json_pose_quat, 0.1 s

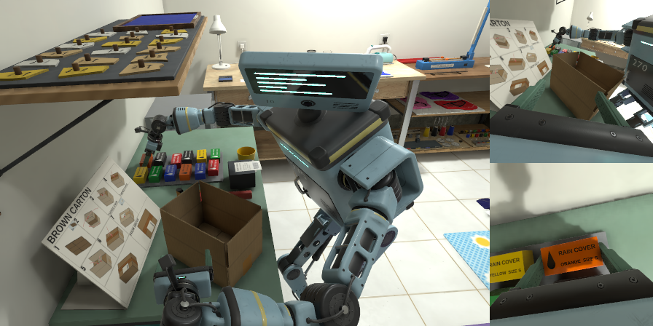R 575 -697 31, 44 -14 -89, -30 -95 0, 94. L 573 188 223, -25 -94 -24, -97 25 -1, 95. Base. Camera 631 742 802, -32 -80 -51, -92 39 -4
{"right": {"position": [0.575, -0.697, 0.031], "rotation": [0.036, 0.961, -0.146, 0.233], "gripper": 0.094}, "left": {"position": [0.573, 0.188, 0.223], "rotation": [0.487, 0.480, -0.625, 0.378], "gripper": 0.095}, "base": [0.000, 0.000, 0.000]}

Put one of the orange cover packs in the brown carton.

{"right": {"position": [0.573, -0.682, 0.077], "rotation": [0.035, 0.959, -0.157, 0.232], "gripper": 0.091}, "left": {"position": [0.573, 0.189, 0.223]}}
